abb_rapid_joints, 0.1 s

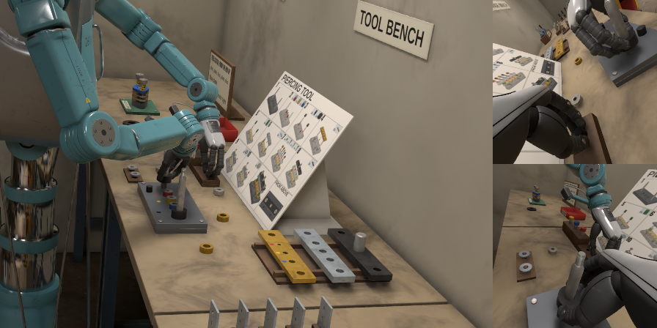R joints 26 18 -52 90 62 -58 -8, 328 36 883, -40 25 -88, 54 84 0, 29, tips 16 23 124, 24 67 125, 6 68 125. L joints 52 45 -84 86 80 -31 -30, 442 171 857, 0 0 -100, -47 88 0, 12, tips 16 -32 124, 24 -59 125, 7 -60 125. Torso joints 430. Base. Camera 325 -1789 1520, 10 95 -31, 99 -7 12
T_ROB_R: MoveAbsJ [25.8,17.7,-52.5,90.5,61.5,-58.4,-7.9], vmax, fine, tool0;
T_ROB_R: g_MoveTo 29.2;
T_ROB_R: Set_thumb [15.6,23.2,124.1];
T_ROB_R: Set_index [23.9,67.4,125.2];
T_ROB_R: Set_middle [6.0,67.5,125.4];
T_ROB_L: MoveAbsJ [51.8,44.8,-84.2,86.1,80.4,-30.8,-29.5], vmax, fine, tool0;
T_ROB_L: g_MoveTo 12.0;
T_ROB_L: Set_thumb [15.5,-32.5,124.3];
T_ROB_L: Set_index [23.9,-58.6,125.5];
T_ROB_L: Set_middle [6.5,-60.4,125.1];
Set_torso [430.3];
Set_base [0.0,0.0,0.0];

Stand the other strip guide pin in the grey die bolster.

T_ROB_R: MoveAbsJ [25.2,17.0,-52.8,87.3,62.0,-56.5,-10.6], vmax, fine, tool0;
T_ROB_R: g_MoveTo 14.5;
T_ROB_R: Set_thumb [16.0,35.1,121.7];
T_ROB_R: Set_index [23.1,61.5,123.9];
T_ROB_R: Set_middle [5.8,60.7,123.3];
T_ROB_L: g_MoveTo 5.2;
T_ROB_L: Set_thumb [15.5,-34.0,124.3];
T_ROB_L: Set_index [23.9,-53.1,125.5];
T_ROB_L: Set_middle [6.0,-57.9,125.1];
Set_base [-0.1,-0.1,0.0];
